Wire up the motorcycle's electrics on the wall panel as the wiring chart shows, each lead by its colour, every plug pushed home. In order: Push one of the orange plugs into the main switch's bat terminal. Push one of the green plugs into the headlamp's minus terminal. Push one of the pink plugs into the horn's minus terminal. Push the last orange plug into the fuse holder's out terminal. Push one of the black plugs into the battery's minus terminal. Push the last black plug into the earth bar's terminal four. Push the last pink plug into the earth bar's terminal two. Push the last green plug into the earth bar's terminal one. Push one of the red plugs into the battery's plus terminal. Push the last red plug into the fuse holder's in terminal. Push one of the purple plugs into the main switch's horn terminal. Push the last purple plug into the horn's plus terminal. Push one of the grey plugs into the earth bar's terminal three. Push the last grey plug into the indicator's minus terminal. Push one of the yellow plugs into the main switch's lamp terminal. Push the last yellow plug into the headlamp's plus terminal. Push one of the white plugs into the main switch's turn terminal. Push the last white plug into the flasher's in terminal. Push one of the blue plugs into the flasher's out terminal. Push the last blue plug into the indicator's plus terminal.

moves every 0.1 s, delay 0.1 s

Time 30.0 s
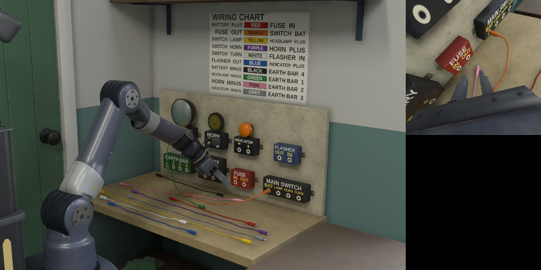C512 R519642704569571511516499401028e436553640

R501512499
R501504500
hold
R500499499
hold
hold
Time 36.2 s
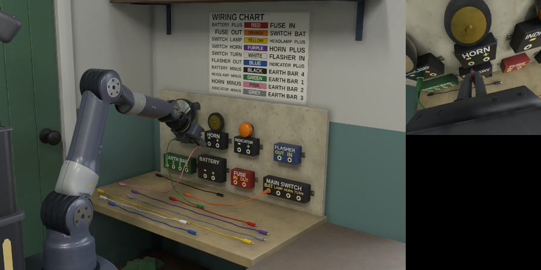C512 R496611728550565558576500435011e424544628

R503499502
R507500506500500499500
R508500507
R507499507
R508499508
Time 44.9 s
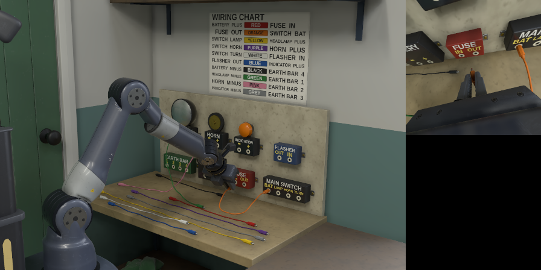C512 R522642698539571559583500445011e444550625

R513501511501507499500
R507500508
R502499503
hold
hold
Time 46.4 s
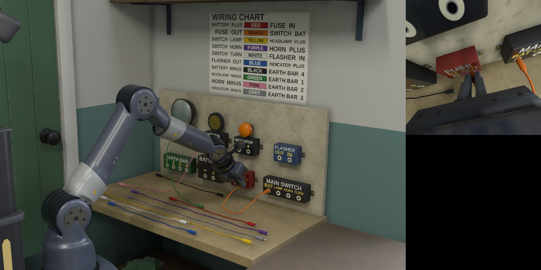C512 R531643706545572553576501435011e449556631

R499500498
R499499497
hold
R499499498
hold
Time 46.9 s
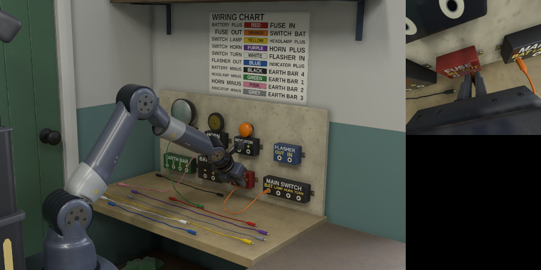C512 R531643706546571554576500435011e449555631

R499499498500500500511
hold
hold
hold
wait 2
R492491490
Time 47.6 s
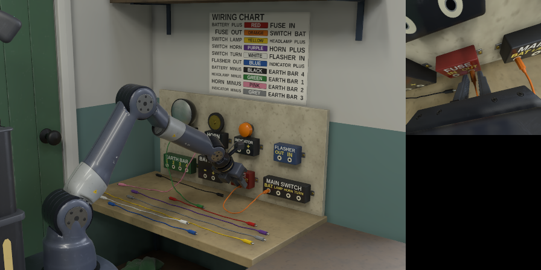C512 R531643705546571554576500435022e449555631

R483484480500501500500
R473485469500505500500
R469491464500510500500
R467494466500511500500
R469498473500511500500
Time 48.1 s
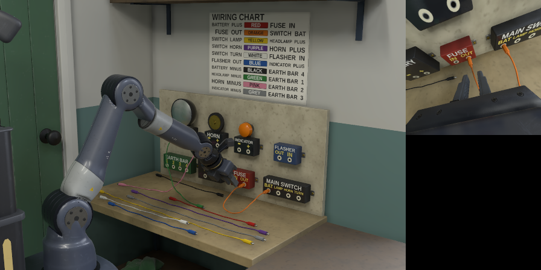C512 R521637693550571550571500429022e438546622

R472500479500510501539
R474500491499509501500
R477501501499508500500
R479501506500507500500
R479501506500507500500
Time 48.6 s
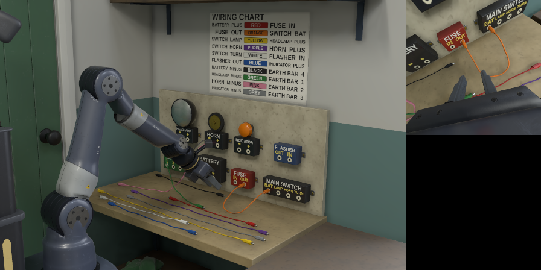C512 R506637685558571540557500418040e426541617

R476502512500508500500
R471503526501511500500
R477507538501514500500
R494512545500516500500
R512515543500515500500
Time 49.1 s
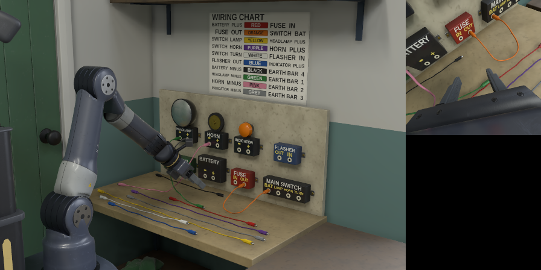C512 R493639697565571529541500409061e422542626

R525516537500514500500
R529513530501513500500
R523509522501510500500
R515505513500506500500
R507502505
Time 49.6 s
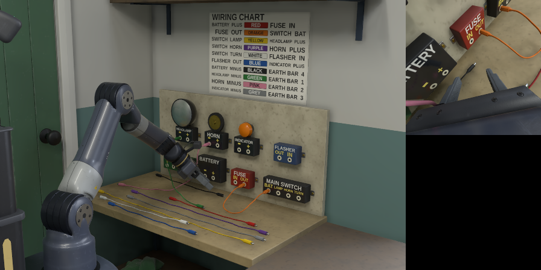C512 R504646716570571511516500401061e431557648

R503501500
hold
hold
hold
R506508501501503495493
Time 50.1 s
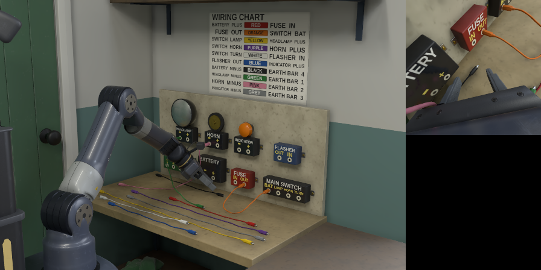C512 R506648717570571509514499401061e432559650

R512516502502505491500
R514517502
R514512501
R511508500500500499500
R506505500
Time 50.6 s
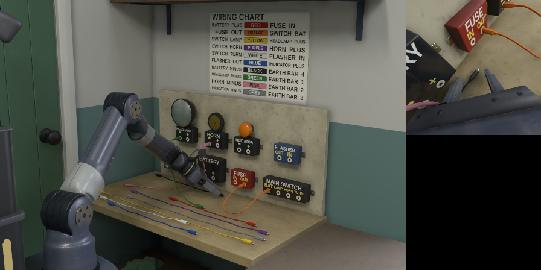C512 R512654719576565507509500400054e436565655

R502501499
hold
hold
R500499499500500500460
R500499499500500500460
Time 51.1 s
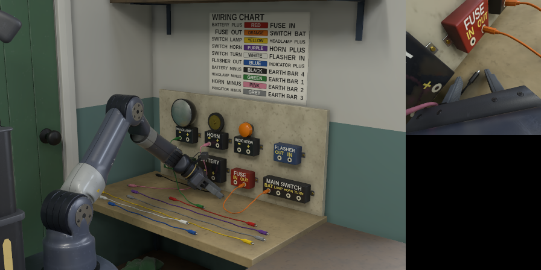C512 R513656719576564507510500400054e437566656

R500499499501500500460
R500499499501500500461
hold
hold
hold
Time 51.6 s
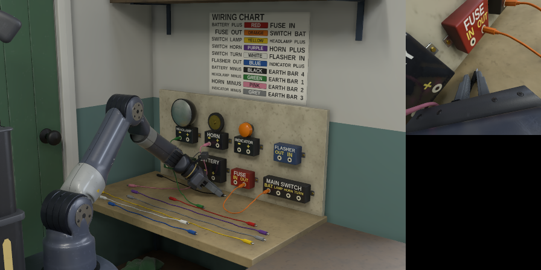C512 R513655719576564508510500400013e437566656

hold
hold
hold
hold
R493491493
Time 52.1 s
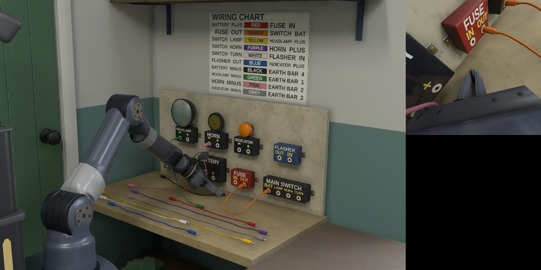C512 R513656719576564508510500400011e437566656

R486483486500499500500
R479481479500494500500
R475485474500488500500
R473487472500485500500
R472488473500484501500
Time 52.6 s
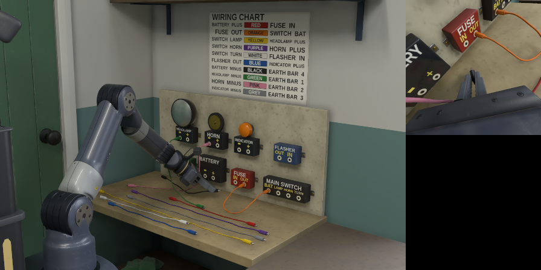C512 R505649711576564515519500402011e431555646

R471489483500483501500
R472488496500483500500
R483490517499483500500
R497493533500483500500
R509497538500484500500
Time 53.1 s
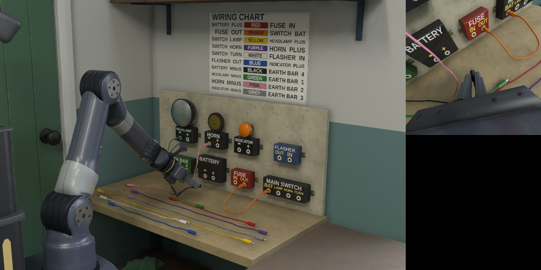C512 R491643707567564538549500413011e423545632

R513498536500484500500
R506500530501486500500
R498501525501488500500
R492502521500491500500
R492502517500493500500
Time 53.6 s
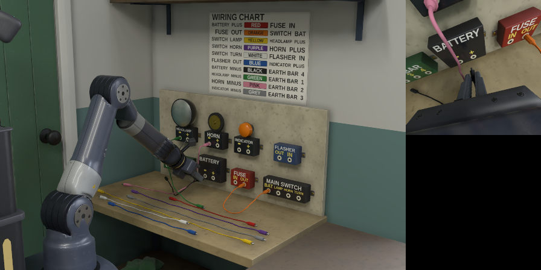C512 R494643725554564554571500430011e429550638

R495501509501496500500
R498500503
hold
hold
hold
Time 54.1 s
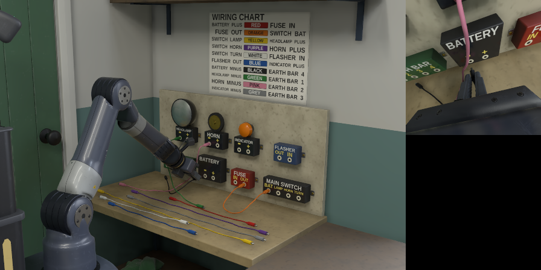C512 R491643730550564558576500435011e430551640

hold
hold
hold
hold
hold
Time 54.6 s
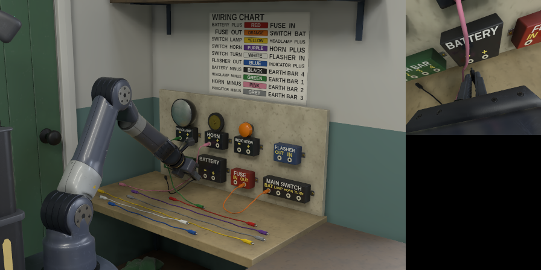C512 R491644730550564558576500434011e430551640

hold
hold
R503500503499499500500
R507501507
R508500507
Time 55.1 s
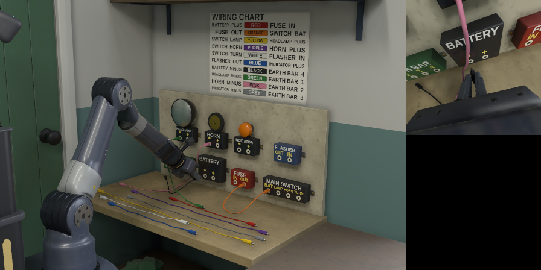C512 R492644730550564558576500435011e430551641

R507499506
R506498507
R507499507
R509498510
R513498514
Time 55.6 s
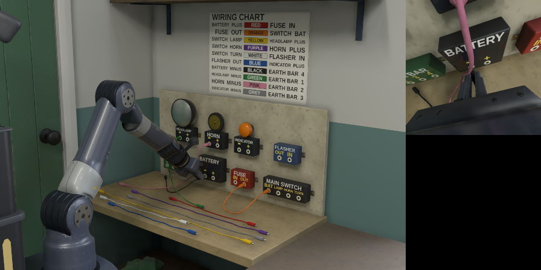C512 R495644734549566557576500435011e432554643

R513497514
R511497511
hold
hold
R503498503
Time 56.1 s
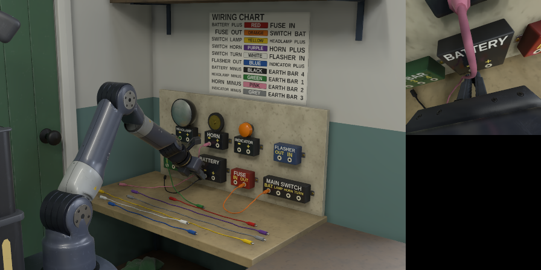C512 R496645735549567556576500435011e433555645

R499499499
R498499498502500499500
R498499498
hold
hold
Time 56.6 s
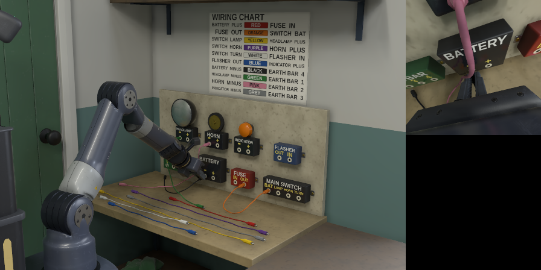C512 R496645735550565558576500435011e433555644

R500497499
R501495500
R502495501
R503495503
R505495504
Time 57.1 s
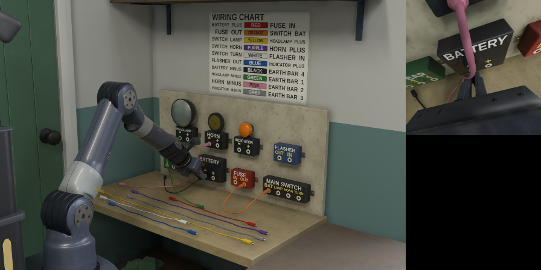C512 R496645735549566557576500435011e433555644

R506495506
hold
hold
R505496505
R502497502
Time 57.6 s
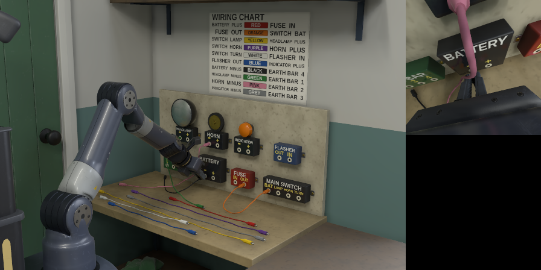C512 R496645735549567556576500435011e433555645

R499499498
R498499498
hold
hold
R499499498500500500511
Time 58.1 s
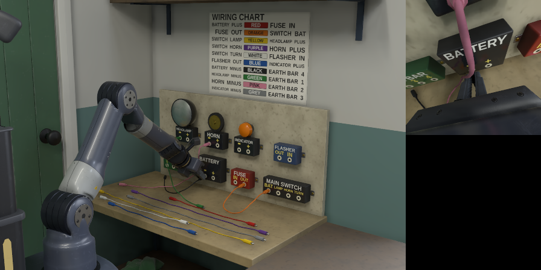C512 R496645735550565558576500435011e433555644

hold
hold
hold
hold
hold
R500499498497501503500
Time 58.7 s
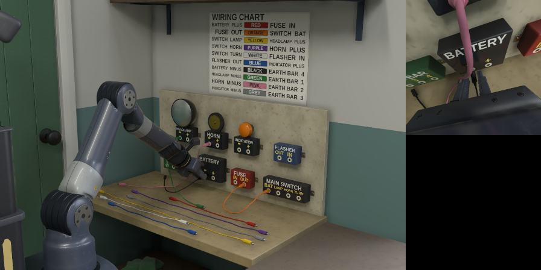C512 R496645735550565558576500435022e433554644

R500498498493500506500
R499497498492499507500
R498498499494499505500
hold
hold
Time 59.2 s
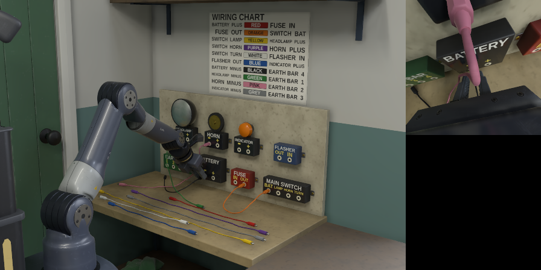C512 R495644735543575551576500435022e433555644

R500499499500500500478
hold
hold
hold
hold
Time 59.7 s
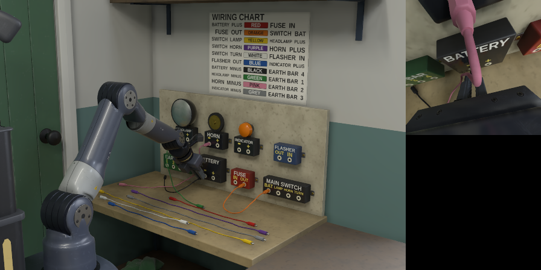C512 R495644735543575551576500435011e433555644

hold
R501499500
R503499502
R504499504
R506499506
R508499508
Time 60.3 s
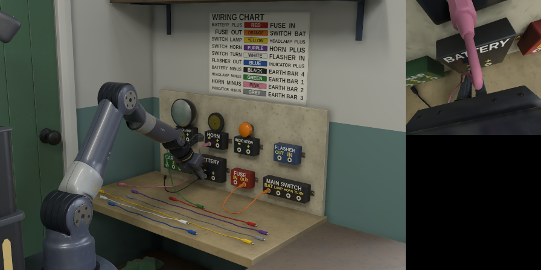C512 R496644735543576550576500435011e433555645

R509498510
hold
R508497509503500498500
hold
hold
R503498503
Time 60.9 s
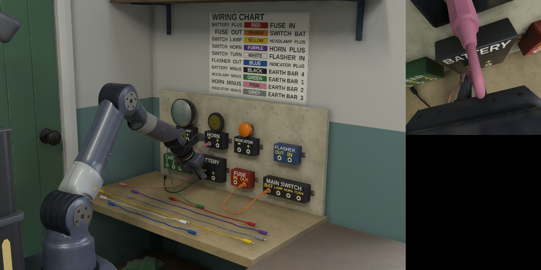C512 R496644735542577548576500435011e434556645

R499499499
R498500498
hold
R499499498
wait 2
R497499496
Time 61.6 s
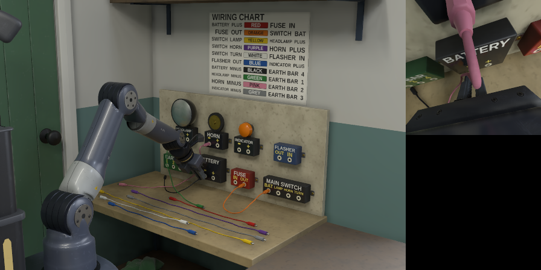C512 R496644735543575550576500435011e433555645

R495500494
R494500492
R494500493
R495499493
R495497494
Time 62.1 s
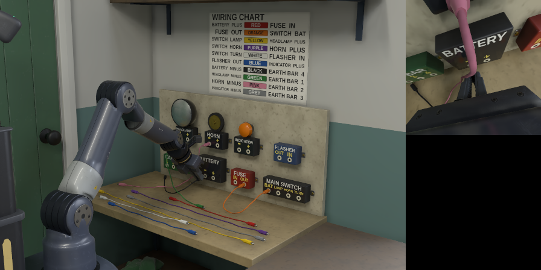C512 R494645733543575550576500435011e432554643

R496498495
hold
hold
R500499499
hold
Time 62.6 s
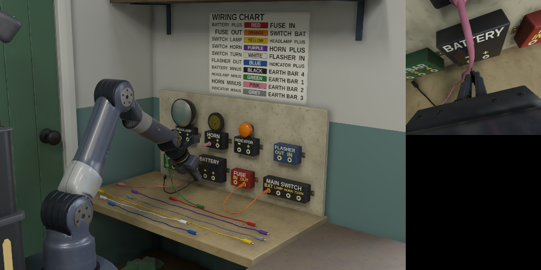C512 R492644731543575550576500435011e431552642

hold
R503498500495501504500
R504497502491501508500
R504497504494500506500
R504498505498500502500
R505499505
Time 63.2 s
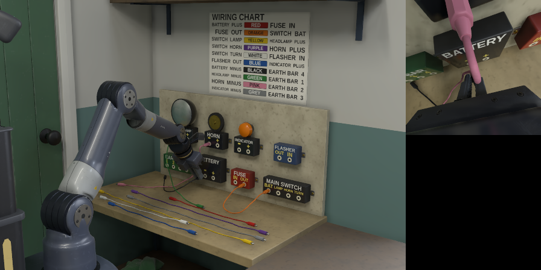C512 R494644732538582544576500435011e433554644

R505499505
R505499505
R506498505
R507498506
R508499507
